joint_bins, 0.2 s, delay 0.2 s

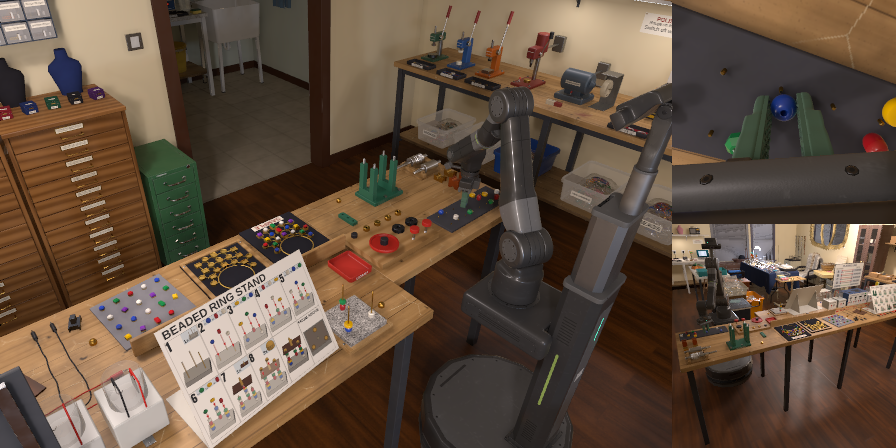R joints 24 36 95 0 49 -48, 449 -245 26, 0 0 -100, 40 -92 0, 20. Torso joints 407. Base. Camera -469 1263 1065, 61 -55 -56, -66 -75 1

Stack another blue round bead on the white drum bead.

126 116 126 128 142 130 37 128 128 128 128
